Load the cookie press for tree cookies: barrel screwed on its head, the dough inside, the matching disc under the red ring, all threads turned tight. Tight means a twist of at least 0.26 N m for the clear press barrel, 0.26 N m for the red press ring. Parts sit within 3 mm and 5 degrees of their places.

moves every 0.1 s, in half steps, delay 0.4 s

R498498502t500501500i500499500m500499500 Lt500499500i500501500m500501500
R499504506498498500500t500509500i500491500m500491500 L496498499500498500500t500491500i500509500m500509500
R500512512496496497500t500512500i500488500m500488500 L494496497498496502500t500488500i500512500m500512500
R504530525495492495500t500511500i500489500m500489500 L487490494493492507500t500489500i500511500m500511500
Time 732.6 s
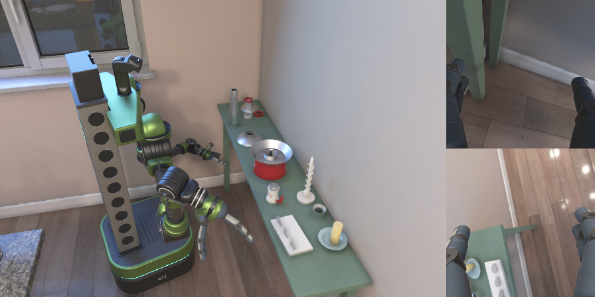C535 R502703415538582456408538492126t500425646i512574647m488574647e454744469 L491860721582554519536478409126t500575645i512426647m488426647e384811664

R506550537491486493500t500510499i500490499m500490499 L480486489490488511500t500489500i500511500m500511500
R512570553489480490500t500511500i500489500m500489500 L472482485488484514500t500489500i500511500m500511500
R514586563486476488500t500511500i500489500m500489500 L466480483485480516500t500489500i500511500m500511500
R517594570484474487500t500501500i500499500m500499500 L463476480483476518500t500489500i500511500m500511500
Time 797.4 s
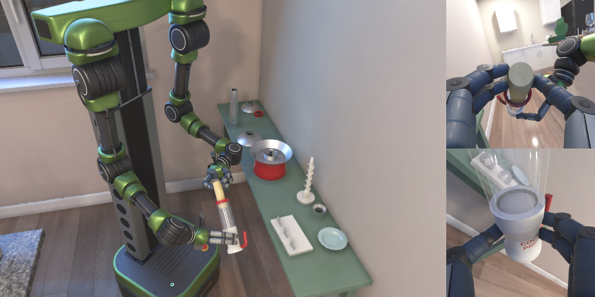C535 R506748459596527510528425440039t500472645i512528646m488528646e399701503 L494717495503481402405530492027t500522645i512478646m488478646e447698605

R498498502
hold
hold
Lt500498500i500501500m500501500
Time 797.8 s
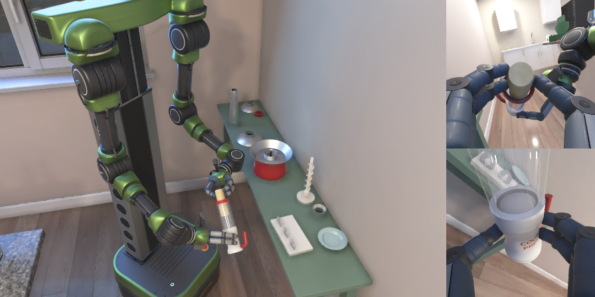C535 R506748459596527510528425440039t500472645i512528646m488528646e399701503 L496722490503481402405530492027t500522645i512478646m488478646e451699602

Lt500499500i500499500m500501500
Lt500502500i500498500m500498500
Lt500503500i500497500m500497500
Lt500504500i500496500m500496500
Lt500507500i500493500m500493500
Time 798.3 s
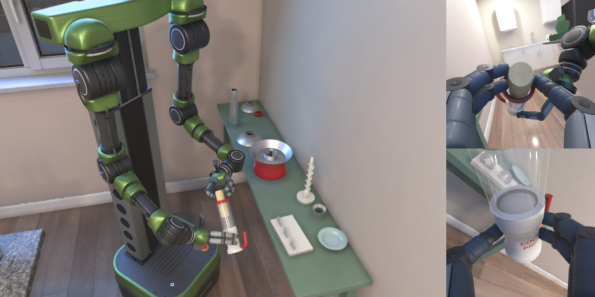C535 R506748459596527510528425440039t500472645i512528646m488528646e399701503 L496722490503481402405530492027t500523645i512478646m488478646e452699602

L497498506t500507500
L496496512t500505500m500495500
L496494524
L495492532
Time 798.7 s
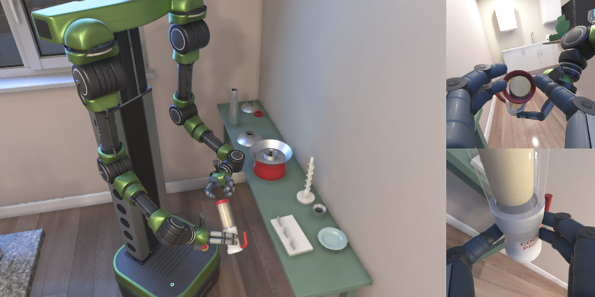C535 R506749459596527510528425440039t500472645i512528646m488528646e399701503 L496722490503481402405530492034t500526645i512474646m488475646e452699602

L498492538506496501500
L502494539512494502500
L511498532520490503500
L520504525528488504500
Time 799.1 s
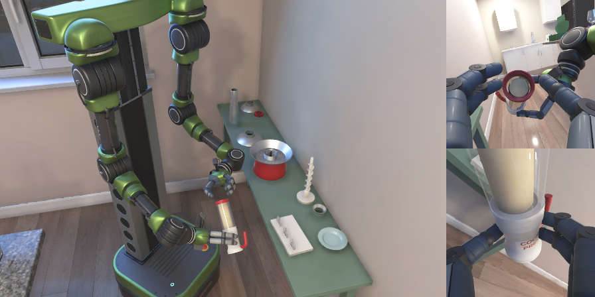C535 R506749459596527510528425440039t500472645i512528646m488528646e399701503 L495721492503481402405530492045t500532645i512469646m488469646e450699603

L530510515536484506500
L535514510541482507500
L538514502541482507500
L541516498544480505500
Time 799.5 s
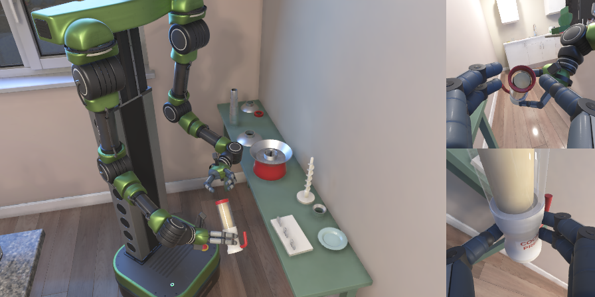C535 R506748459596527510528425440039t500472645i512528646m488528646e399701503 L496721498506487401405529491046t500532645i512469646m488469646e444697605

L541516494542480505500
L544514491543480507500
L547514485541480507500
L550514482543480507500
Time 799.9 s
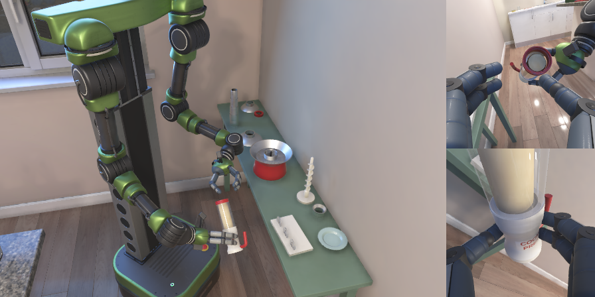C535 R506748459596527510528425440039t500472645i512528646m488528646e399701503 L503724499517514403405528487046t500532645i512469646m488469646e442696606

L550516478542480505500
L553516474543480507500
L553516470543480507500
L556516464543480507500
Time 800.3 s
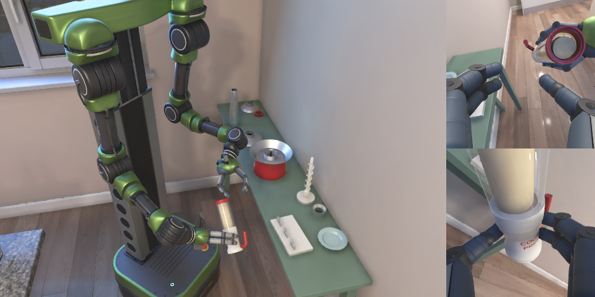C535 R506748459596527510528425440039t500472645i512528646m488528646e399701503 L512728498527540412405528483046t500532645i512469646m488469646e446698605

L559516461542480505500
L560516457542480505500
L562516453542478505500
L562516451542478505500
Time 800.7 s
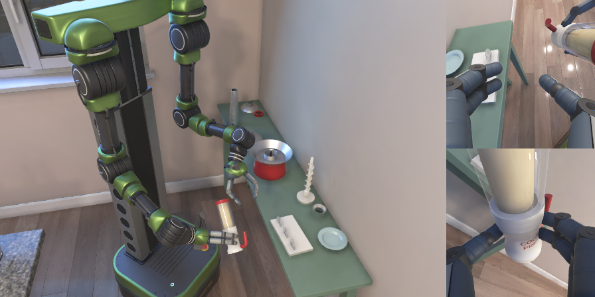C535 R506748459596527510528425440039t500472645i512528646m488528646e399701503 L522732493534563430406528479046t500532645i512469646m488469646e456700598

L560514453540480504500
Ri500474492m500474491 L552512456534484505500
L540508466526488504500
L526504478516492503500
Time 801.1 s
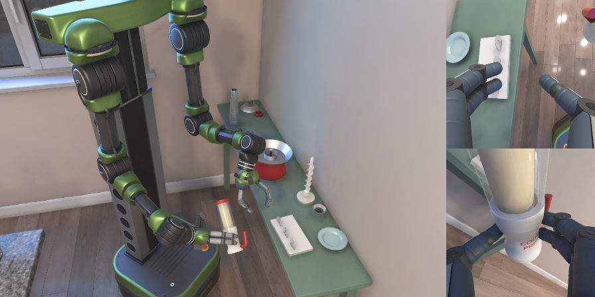C535 R506748459596527510528425440039t500472645i512528646m488528646e399701503 L533736486540579453408531475046t500532645i512469646m488469646e470701583

L512500490508496499500
L504498499
hold
L500498502500500500500
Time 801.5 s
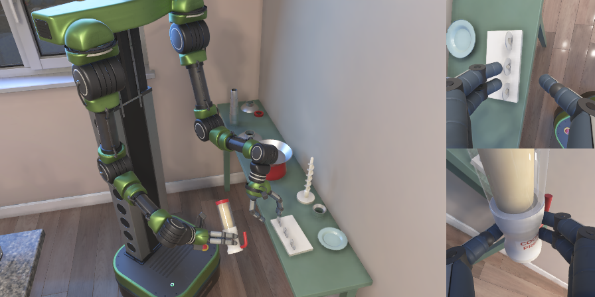C535 R506749459596527510528425440039t500472645i512528646m488528646e399701503 L542738479540587472410533473046t500532645i512469646m488469646e483698567

hold
Lt500496500i500504500m500504500
L504502503497500504500t500488500i500511500m500512500
L511508506496500510500t500488500i500511500
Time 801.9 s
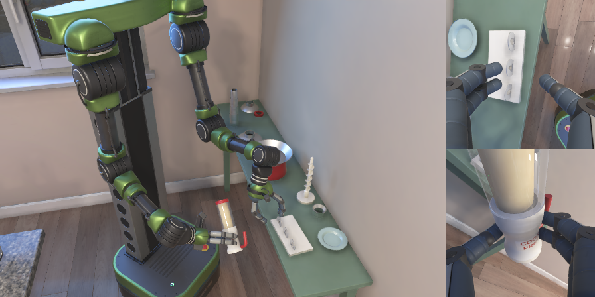C535 R506748459596527510528425440039t500472645i512528646m488528646e399701503 L544738478541588477410534473046t500532645i512469646m488469646e485696564

L525516510495500517500t500489500i500511500m500511500
L539526512492500523500t500497499i500502500m500502500
L550534516491498531500t500497500i500502500m500502500
L554540519488498535500t500498500i500501500m500501500
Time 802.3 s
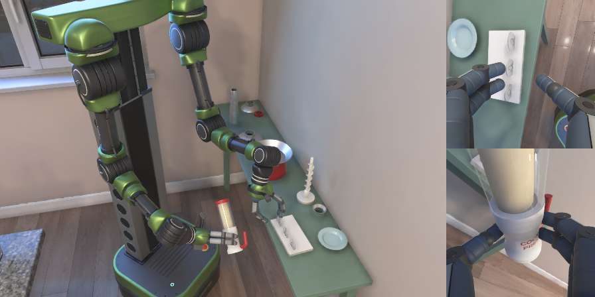C535 R506748459596527510528425440039t500472645i512528646m488528646e399701503 L544739478540589476410533472033t500525646i512475646m488475647e485696564

L552540518491498533500t500495499i500504499m500504499
L542540515492500527500t500499500i500501500m500501500
L529536511495500517500t500497499i500503499m500503499
L515534506496500512500t500500501i500500501m500501500
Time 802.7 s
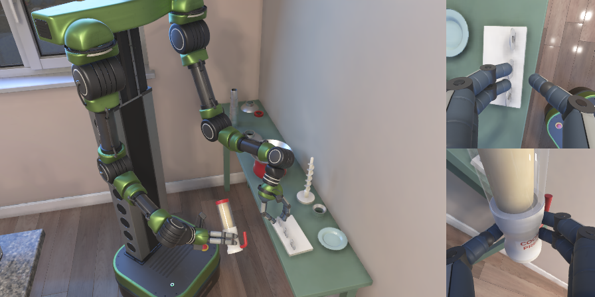C535 R506748459596527510528425440039t500472645i512528646m488528646e399701503 L551744480526593472406517471020t500518645i512481646m488481647e491694562

L505534505t500497499i500502499m500503499
L502532502t500502501i500500501m500500501
L500530502
L498524502
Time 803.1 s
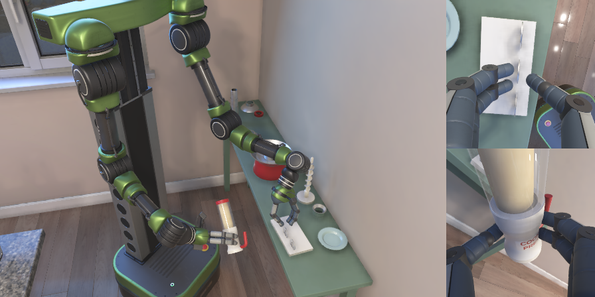C535 R506748459596527510528425440039t500472645i512528646m488528646e399701503 L558751482511594468405501470014t500515645i512484646m488484646e501690560

L498518502
L498512502
hold
hold
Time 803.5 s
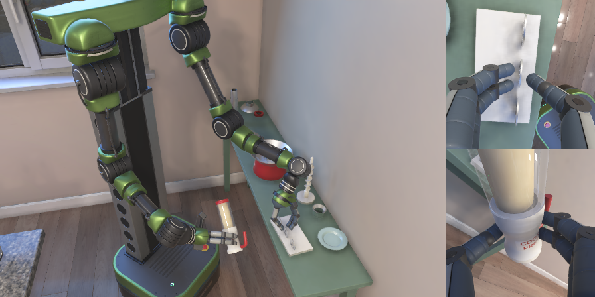C535 R506748459596527510528425440039t500472645i512528646m488528646e399701503 L558757482510594467405499470015t500516645i512484647m488484647e503689559

L500498500
hold
hold
Lt500495500i500505500m500505500
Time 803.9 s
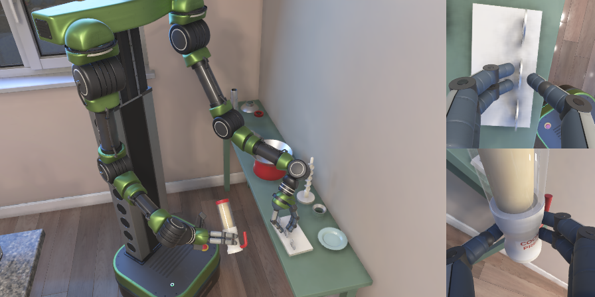C535 R506748459596527510528425440039t500472645i512528646m488528646e399701503 L558760482510594467405499470016t500517646i512484647m488484647e503689559

L500496502500500498500i500506500m500506500
Lt500494500i500506500m500506500
Lt500494500i500506500m500506500
L498498502t500494500i500506500m500506500
Lt500495500i500506500m500506500
Lt500497498i500503498m500503498
Lt500494496i500505497m500505497
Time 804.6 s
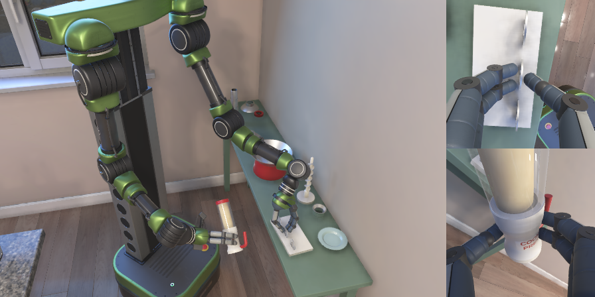C535 R506748459596527510528425440039t500472645i512528646m488528646e399701503 L558759482510594467405500470006t500512646i512489647m488489647e503689559

Lt500493496
R498496502502500500500 Lt500493497i500505498m500506498
R499496504506500501500 L498494502
R501496508510502502500 L498492502
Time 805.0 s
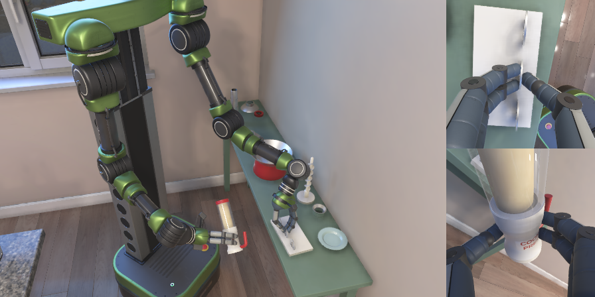C535 R506748459596527510528425440039t500472645i512528646m488528646e399701503 L558759482511594467405500470000t500509646i512493648m488493648e503689559

R501496516518502503500 L498488502
R502496525528504504500 L498482502
R503496533538504504500 L494472501500498502500
R505496535542506505500 L486462502497494506500
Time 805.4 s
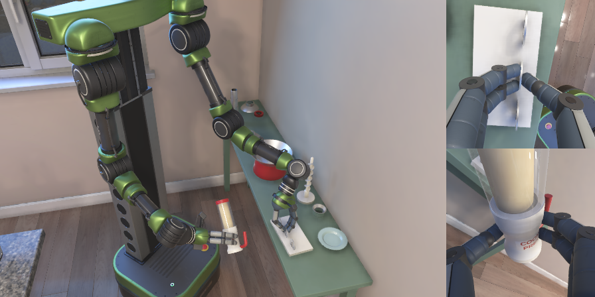C535 R506748459596527511528426439039t500472645i512528646m488528646e399701503 L558759482511594467405500470000t500508645i512493647m488493647e503689559

R504496539546504505500 L474448500494488509500
R504496539545506507500 L460434500490482515500
R506494539547506508500 L448418498487476520500
R506494539547506508500 L438406498486472524500
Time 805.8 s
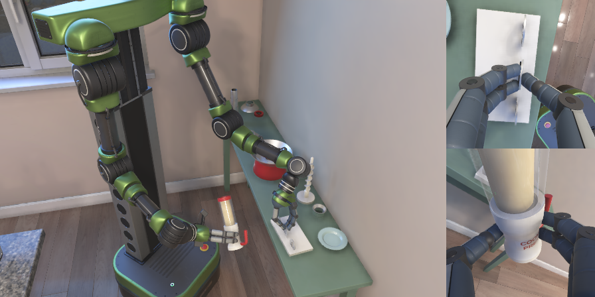C535 R506748463595528513528439426039t500472645i512528646m488528646e399701503 L558756482510594467405500469000t500508645i512493647m488493647e502689559

R506494539547504508500 L432396497486470526500
R504496539545504507500 L432390497485470528500
R504496537545506509500 L430390497485470530500
R504496537545506509500 L432390497485470530500
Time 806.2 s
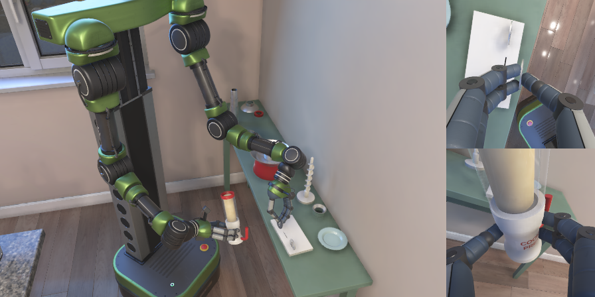C535 R507748469595528517527460413039t500472645i512529646m488528646e399701502 L552746482507593463409491460000t500508645i512493647m488493647e497693564

R505494535541506509500 L430394497487470530500
R503496531535504508500 L430400497487470532500
R502496525527504506500 L428410497487470532500
R501496516518502503500 L428422497488472535500
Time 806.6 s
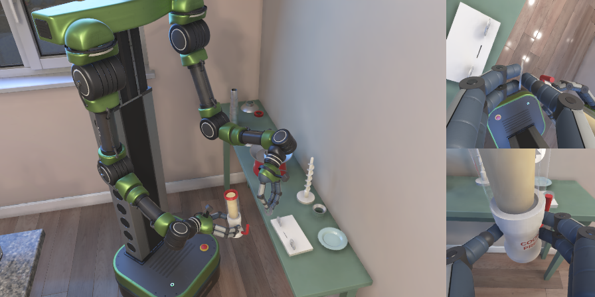C535 R509748477593528522525492404039t500472645i512529646m488528646e400701501 L538724481498589455422470444000t500508645i512493647m488493647e489697569

L430438497490472535500
L432456497490472535500
R500498502500500500500 L436474498491474533500
L443488499491478529500
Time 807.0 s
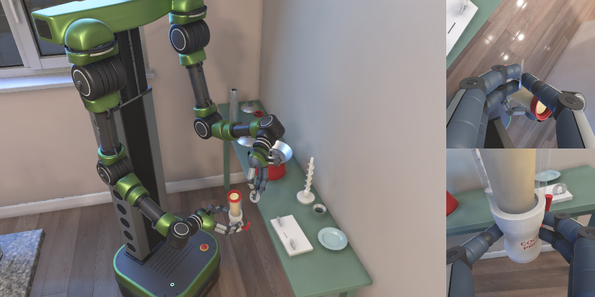C535 R509747482593528525522513403039t500472645i512529646m488528646e399701501 L526707479491584447441453434000t500508645i512493647m488493647e482699574

L456498499495484521500
L470502499498490514500
L484502499499496508500
hold
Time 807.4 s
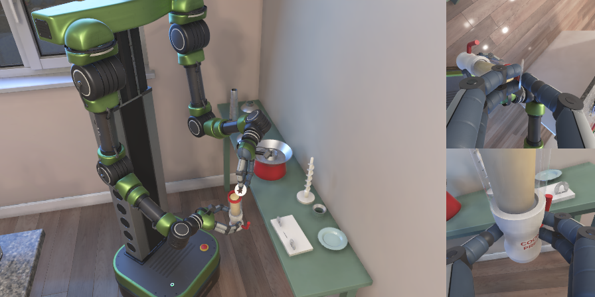C535 R510747483593527526522516404039t500472645i512529646m488528646e399701501 L514700478483578440464439429000t500508645i512493647m488493647e475701580

hold
R498496502
hold
L500500502
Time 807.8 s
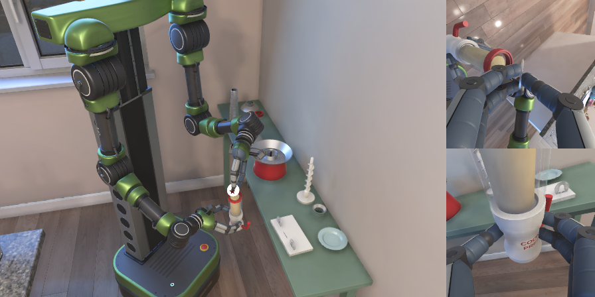C535 R510747483593528526522516404039t500472645i512529646m488528646e399701501 L509700478480576438474435429000t500508645i512493647m488493647e470701584

L499504504500498500500
L501510504
L503518507500496502500
L505524507499496504500
L505524507
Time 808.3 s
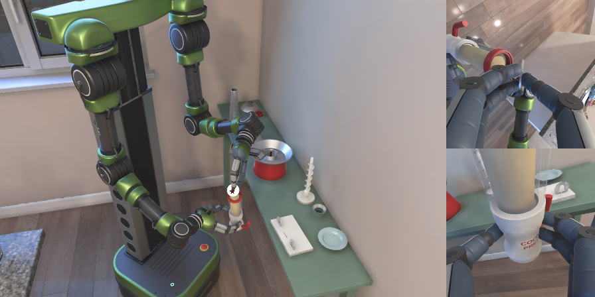C535 R509747483593528526522515404039t500472645i512529646m488528646e399701501 L509700478480576438474435429000t500508645i512493647m488493647e470701584

L501518504
L500510502500498500500
L498506500
L498504500
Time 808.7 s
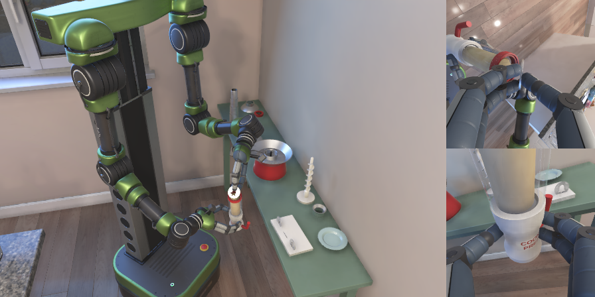C535 R509747483593528526522515404039t500472645i512529646m488528646e399701501 L510703479480575437477434428000t500508645i512493647m488493647e469701585

hold
hold
hold
L499498504t500495499i500504499m500505498
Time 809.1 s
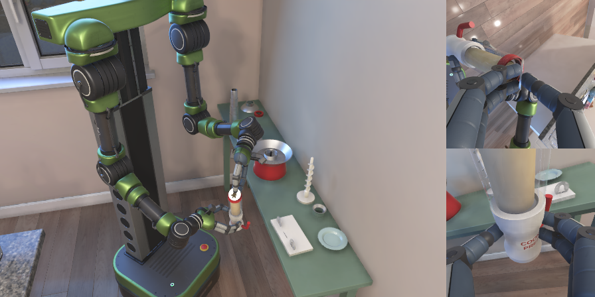C535 R509747483593528526522516404039t500472645i512529646m488528646e399701501 L510706479481575437478434428000t500508645i512493647m488493647e468701586

L499496506t500498499i500501499m500502499
L500496510t500501500i500499500m500499500
L500496510t500502500i500498500m500498500
L502496512t500503500i500497500m500497500
L502496512502500502500t500503500i500497500m500496500
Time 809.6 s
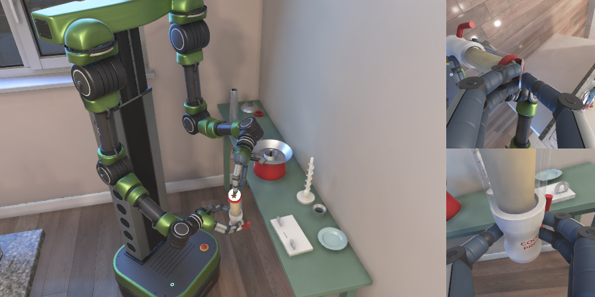C535 R509747483593528526522516404039t500472645i512529646m488528646e399701501 L510706479481575437478434428000t500508645i512493647m488493647e468701586

L503496517
L503494517
L503494517t500501500
L502496514
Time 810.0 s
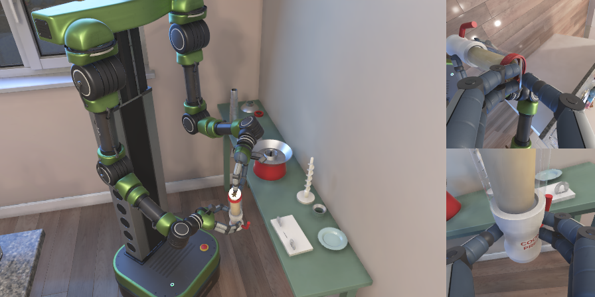C535 R509747483593528526522515404039t500472645i512529646m488528646e399701501 L511705480481575437478434428002t500510646i512490647m488491647e468701587

L500498510
hold
hold
hold
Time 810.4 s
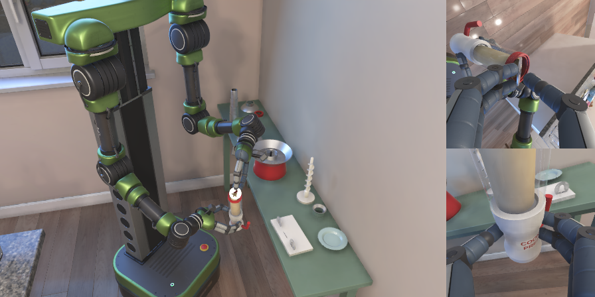C535 R509747483593528526522516404039t500472645i512529646m488528646e399701501 L511705483480575438478434428007t500512646i512488647m488488647e467701587

L498500500
L497502495
L495502491
L494504489
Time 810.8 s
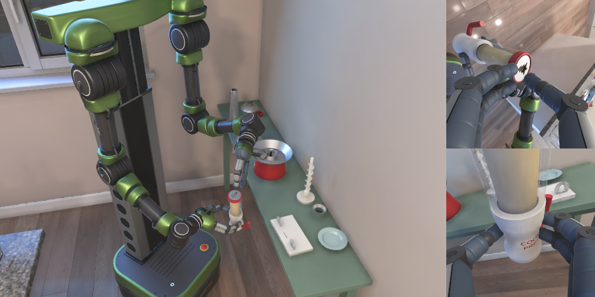C535 R509747483593528526522515404039t500472645i512529646m488528646e399701501 L512705484480576438478434428008t500513646i512488647m488488647e467701587

L494502489
L493502491
L495500493
L497500495
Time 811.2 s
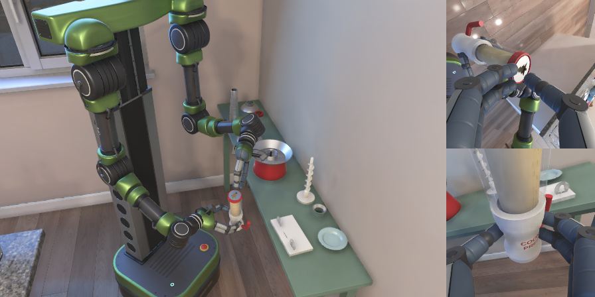C535 R509747483593528526522515404039t500472645i512529646m488528646e399701501 L511705483480576438478435428008t500513646i512488647m488488647e467701587

L498496498
L498492502
L499484506m500500499
L500480510
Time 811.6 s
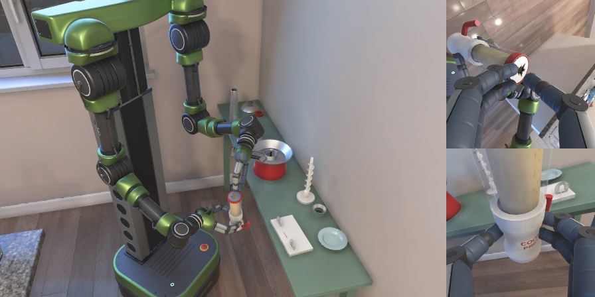C535 R509747483593528526522516404039t500472645i512529646m488528646e399701501 L511706481480576438478435428007t500513646i512488647m488488647e468701587

hold
hold
Lm500499501
L500498502
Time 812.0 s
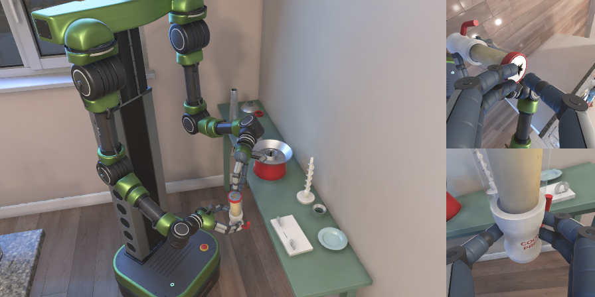C535 R510747483593528526522516404039t500472645i512529646m488528646e399701501 L511705481480576438478435428007t500513646i512488647m488488647e468701587

hold
R498498500 Lt500504500i500496500m500497500
R498498498496500499500 L499492504t500512500i500488500m500489500
R497498493490498496500 L501486506498500498500t500520500i500480500m500480500
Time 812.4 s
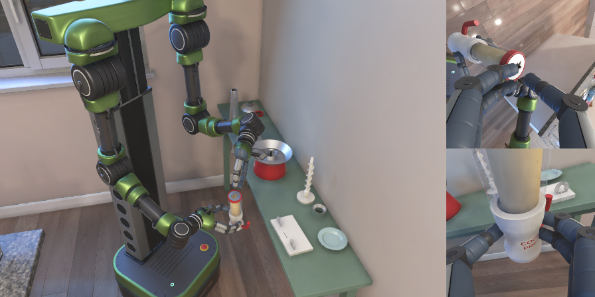C535 R509747483593528526522516404039t500472645i512529646m488528646e399701501 L511703482480576438478435428007t500513646i512488647m488488646e468701586

R496498487481498495500 L504482513499502494500t500525500i500475500m500475500
R495498481473496492500 L509482520502502490500t500524500i500476500m500476500
R494498475465496490500 L518486529505506483500
R492498472459496489500 L527494537506508473500i500491499
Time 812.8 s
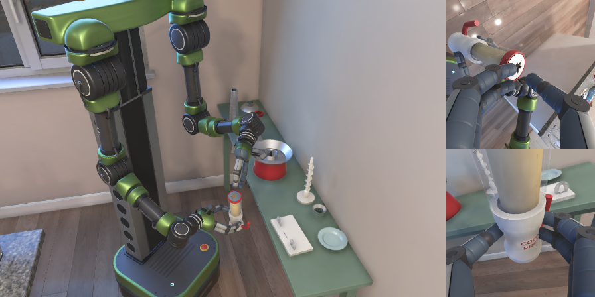C535 R509747483593528525522515404039t500472645i512529646m488528646e399701501 L511703482480576438478434428015t500517646i512485647m488484647e468701586

R493498470455496489500 L534506544508510465500
R491500468453496489500 L539514549510512461500
R491500468453494491500 L541518551511514459500
R493500468455496491500 L542518553511516457500
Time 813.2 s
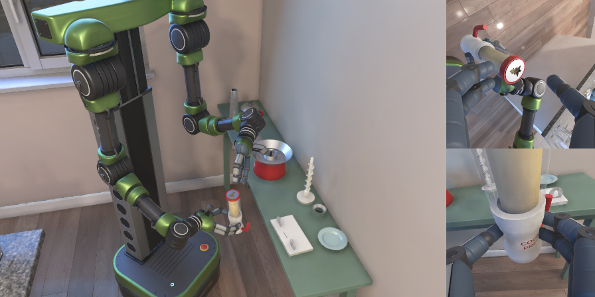C535 R509747479593527523524500403039t500472645i512529646m488528646e400701501 L513700485483577439474436427070t500544646i512458647m488458647e468701586

R493498468455496491500 L544518554511516457500
R493498468455496491500 L546516556513518457500
R491500468453496492500 L548516556513518459500
R493500468453496492500 L549516558511518459500
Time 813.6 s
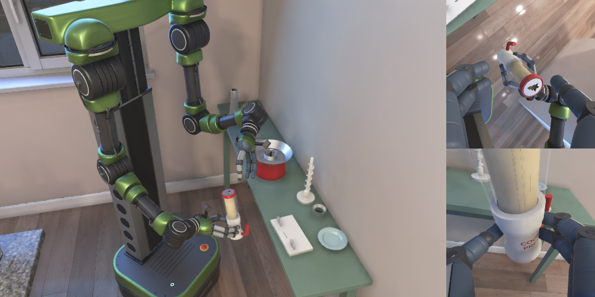C535 R508748474595526519526471408039t500472645i512529646m488528646e399701502 L520702493497583444455449427075t500547646i512454646m488455647e468701586

R493500468455496493500 L553518561509520459500
R493498468454496495500 L555518561509520459500
R492498472458498495500 L561520564507520459500
R494498475464498496500 L567520565503518458500
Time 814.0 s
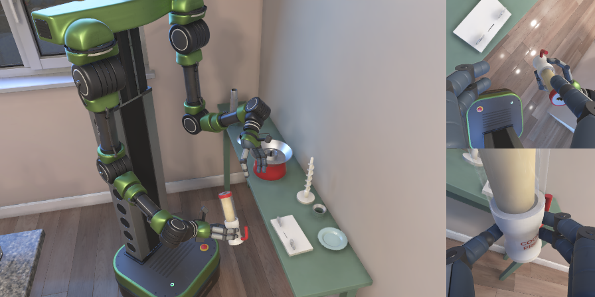C535 R507748468596525515526448419039t500472645i512529646m488528646e398701503 L527705502512585449438466429076t500547646i512454646m488455647e468701587

R495498483474498498500 L572520570501518458500
R496498489482500497500 L574520572501516458500
R497498495490500498500 L573518576501514456500
L570516580501512454500
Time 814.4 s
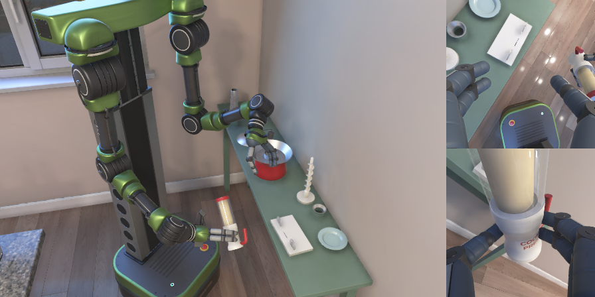C535 R506748462597524510525424440039t500472645i512528646m488528646e397700505 L539709514529582451423490437076t500547646i512454646m488455647e467701588

L565512585503512454500
L561510591505510454500
L552506593509510457500
L546506594513510457500
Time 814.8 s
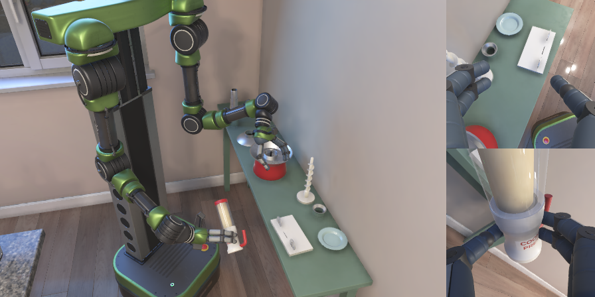C535 R505748459597523507524416451039t500472645i512528646m488528646e396700506 L552712527544573447417511446076t500547646i512454646m488455647e466701588

L538504595519512458500
L529504596520514461500
L523504597524514463500
L517506598526514466500
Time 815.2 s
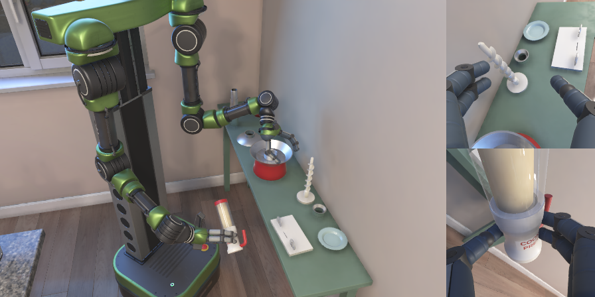C535 R505748459597523507524416452039t500472645i512528646m488528646e396700506 L564714543558560445419535452076t500547646i512454646m488455647e464701588

L513506599530516466500
L506508600533518471500
L502510602535518473500
L500514601534520477500
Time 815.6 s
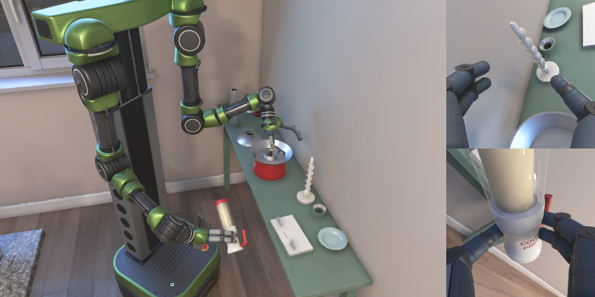C535 R505748459597523507524416452039t500472645i512528646m488528646e396700506 L570715560567551446427559465076t500547646i512454646m488455647e463701588

L496516603536520479500
L494518604537522482500
L491522606539522486500
L489526608538524488500
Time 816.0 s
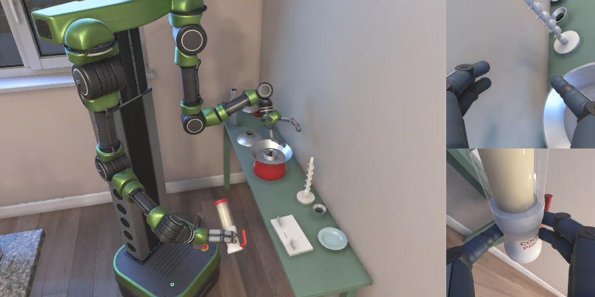C535 R505748459597523507524416452039t500472645i512528646m488528646e396700506 L572716578571548448437577485076t500547646i512454646m488455647e464701587

L487528607538524492500
L485532609539524494500
L486532611539526496500
L484536613538526500500
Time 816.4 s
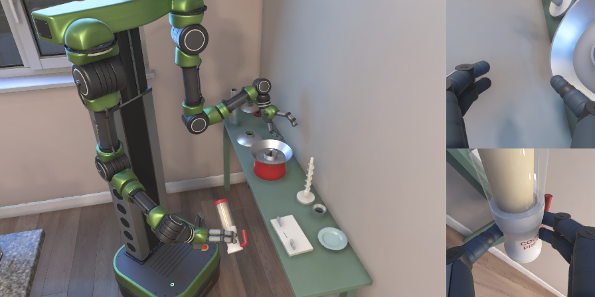C535 R505748459597523507524416452039t500472645i512528646m488528646e396700506 L571720597570551450446584511076t500547646i512454646m488455647e466701588

L486538615538528502500
L483540617538528504500
L485540617538528506500
L485540617535530508500
